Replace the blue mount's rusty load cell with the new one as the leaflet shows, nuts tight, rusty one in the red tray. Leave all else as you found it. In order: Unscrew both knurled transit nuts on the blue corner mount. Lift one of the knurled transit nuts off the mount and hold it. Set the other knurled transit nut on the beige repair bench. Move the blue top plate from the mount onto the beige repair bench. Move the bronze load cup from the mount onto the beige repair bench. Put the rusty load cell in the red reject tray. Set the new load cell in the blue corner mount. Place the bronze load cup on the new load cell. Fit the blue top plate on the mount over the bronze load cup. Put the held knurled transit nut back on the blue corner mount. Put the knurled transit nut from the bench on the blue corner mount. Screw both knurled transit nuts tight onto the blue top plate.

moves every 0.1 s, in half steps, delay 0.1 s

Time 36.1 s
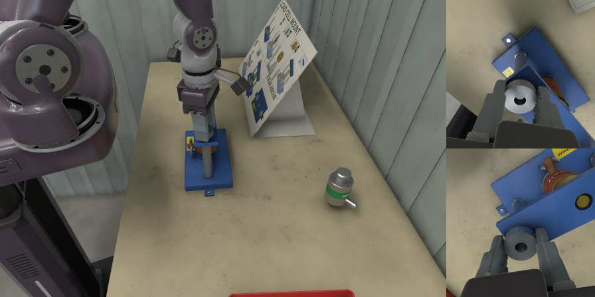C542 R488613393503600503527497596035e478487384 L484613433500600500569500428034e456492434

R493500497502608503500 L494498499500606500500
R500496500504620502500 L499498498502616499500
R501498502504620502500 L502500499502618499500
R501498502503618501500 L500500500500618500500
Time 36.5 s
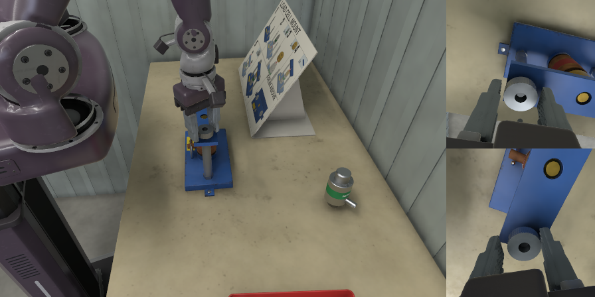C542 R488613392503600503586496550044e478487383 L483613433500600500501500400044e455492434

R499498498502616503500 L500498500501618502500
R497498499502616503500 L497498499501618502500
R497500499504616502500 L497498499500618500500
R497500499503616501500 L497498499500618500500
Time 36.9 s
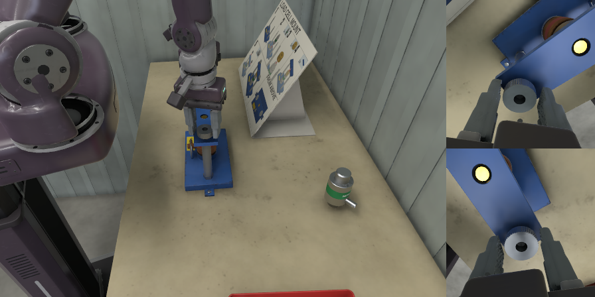C542 R488613393503600503590499456044e478487383 L484614433500600500418500443044e456492434

R499498498502616503500 L499498498500618500500
R499498498502616503500 L499498498500616500500
R499500498504616502500 L498500501500616500500
R497500499504616502500 L497500499500618500500
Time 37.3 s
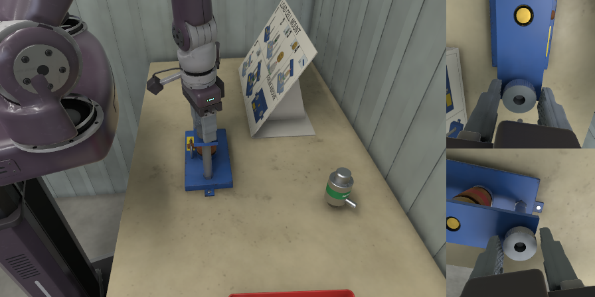C542 R488613393503600502535501406044e478487384 L484613433500600500401500515044e456492434

R497498499504616502500 L497498499500618500500
R497498499502616503500 L497498499500618500500
R497498499501590502500 L498498501500592500500
R500500500500544500500 L500498500500544500500
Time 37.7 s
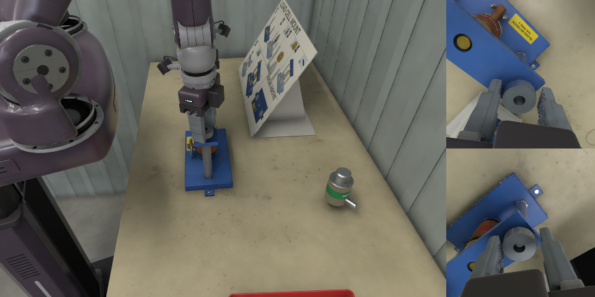C542 R488613393503600502448503415044e478487384 L484613433500600500452499588044e456492434

R499500498500484500460 L499498498499484498460
R497498499499426498460 L496500498499428498460
R497498499498392497460 L497498499500394500490
R496498498498382497490 L497498499500384500490
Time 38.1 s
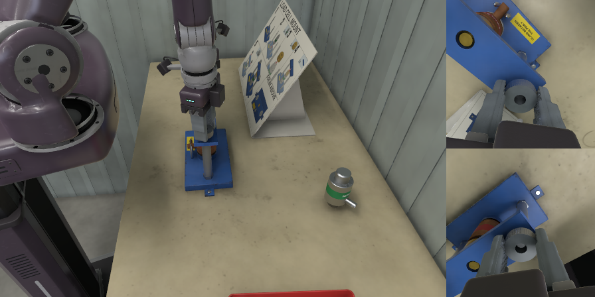C542 R488613393503600503485503401034e478487384 L484613433500600500422500562035e456492434

R496498498498382497490 L497498499500382500490
R496498498496382498490 L497498499500382500500
R495498496496382498500 L497498499500382500500
R495498496496382498500 L497498499500382500500
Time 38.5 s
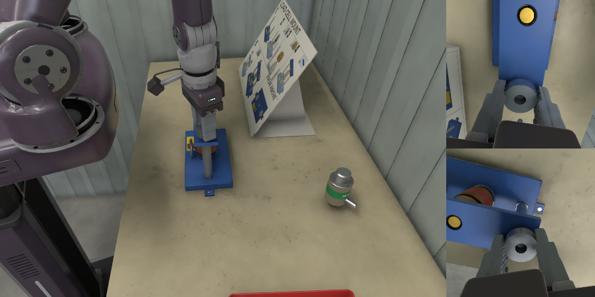C542 R488613393502600503566501425034e478487383 L484613433500600500402500480035e456492434

R495498496495382496500 L497498499500382500500
R496498498497382495500 L497498499500384500500
R496500498498382497500 L497498499500384500500
R498500497498382497500 L497498499502382499500
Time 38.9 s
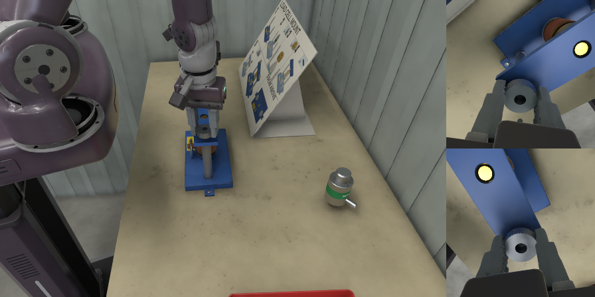C542 R488613393503600503600497502034e478487383 L484613433500600500452500412035e456492434

R498498497498384497500 L497498499500382500500
R498496497496384498500 L496496498500382500500
R498496497495384496500 L497494499500382500500
R498496497498384497500 L497494499500384500500
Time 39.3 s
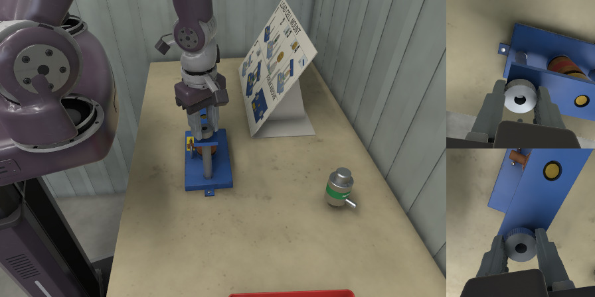C542 R488612393502600502563497578034e478486384 L484613433500600500536500407035e455492434

R498496497498410497500 L496494498500410500500
R496496498499456498500 L496496498500454500500
hold
hold
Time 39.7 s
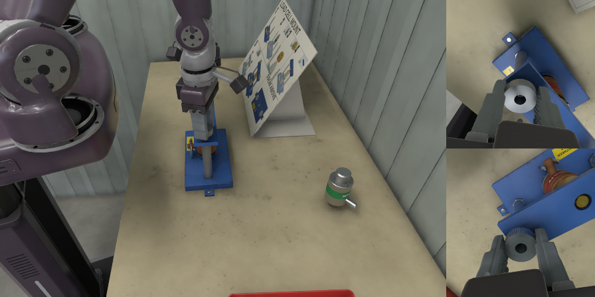C542 R488612393503600502526497597034e478486384 L484613433500600500571500430035e455491434

hold
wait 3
R496500498 L497498499
hold
hold
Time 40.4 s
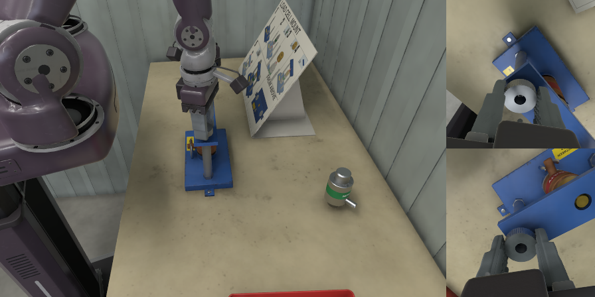C542 R488612393503600502526497596034e478486384 L484613433500600500571500429035e455491434

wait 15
R499482496500504500500
R501466494500510500500
R501460494498514501500e476472475 Le500500500
R522480483498530501500e493492468
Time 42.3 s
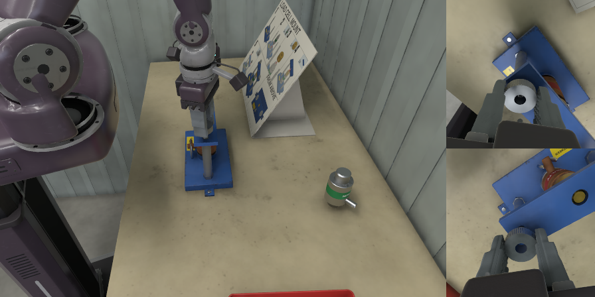C542 R488607392503600503531496595034e477481381 L484612433500600500571500429035e456491434

R549510458498552501500e525520462
R569536449497562499500e558540469
R574560446497560499500e576560474
R574566446497556499500e582564472
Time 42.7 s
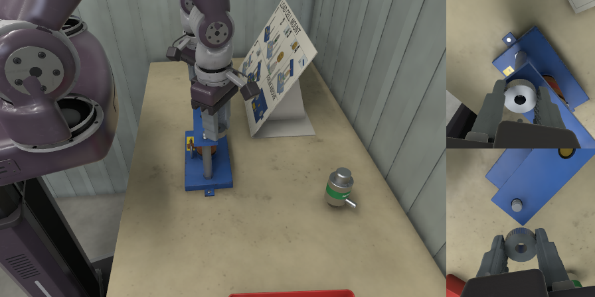C542 R500611385502600503562496578034e487488374 L484613433500600500571500429035e454492434

R570570446499556498500e579568467
R563576454499558498500
R553586460500560500500
R541594471500560500500
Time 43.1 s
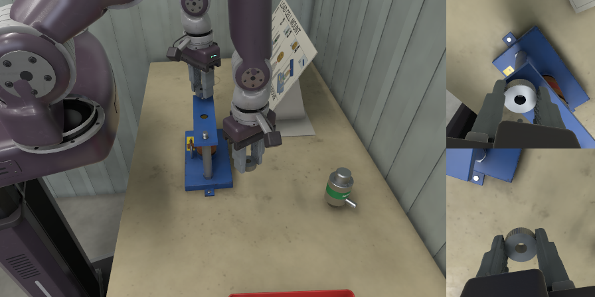C542 R515627375502600502589497546034e503504368 L484613433500600500571500429035e454492434

R528598481501558497500
R515586490501544497500
R505564497502526496500
R500540500502512496500
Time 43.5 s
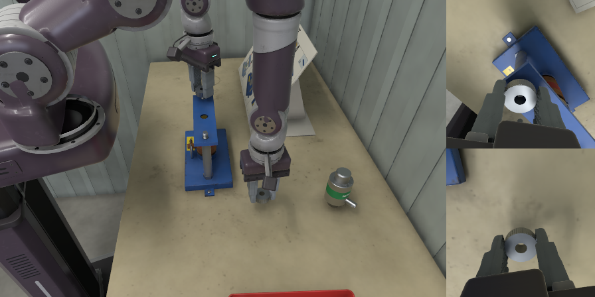C542 R521646371502600501599498512034e508522367 L484613433500600500571500429035e454492434

R497522502502504499522
R498510501
hold
hold
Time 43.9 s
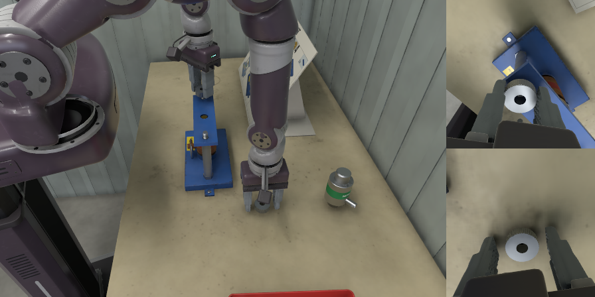C542 R521651371502600502600497509056e507526366 L484613433500600500571500429035e454492434

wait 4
R496498501
R497498502
R497498502
hold
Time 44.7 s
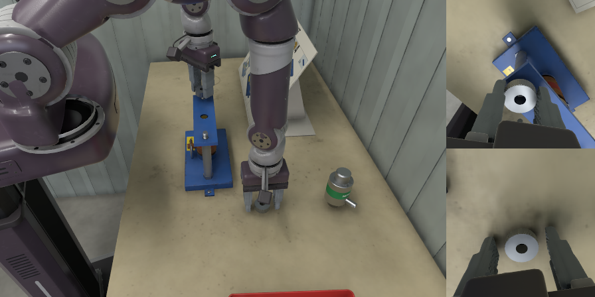C542 R521651372503600502600497509056e507525367 L484613433500600500571500429035e454492434

hold
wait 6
Re501500502
Re501500502
Re501502502
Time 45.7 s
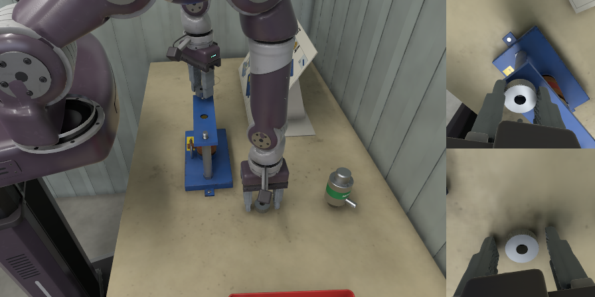C542 R521651372502600502600497509056e507525367 L484613433500600500571500429035e454492434

Re501502502
Re501500502
Re501500502
Re501502502
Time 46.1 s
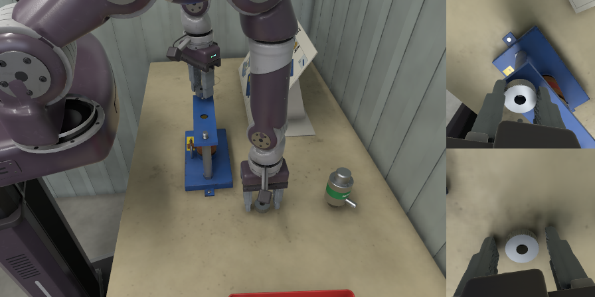C542 R521651372502600502600497509056e507525367 L484613433500600500571500429035e454492434

Re501502502
Re518498505
Re522496507
R497492499 L497494499
R497480499498500501500 L498484501
R500470500 L498476501
R497468499497500502500 L498474501500502500500
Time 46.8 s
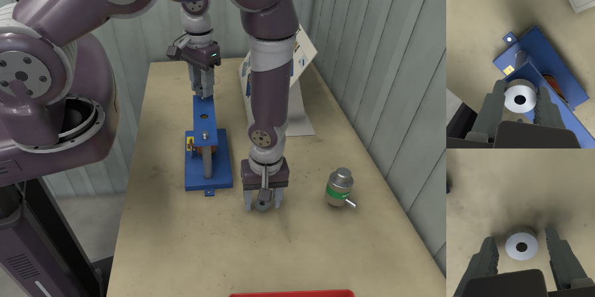C542 R521649372502600502600498509056e508524367 L484611433500600500571500429035e454491434

R496468498 L497474502
R494462499497500502500 L502480511500502500500
R497434499e477440498 L519502536500506500500e512510521
R498406501497500502520 L535528563502508499500
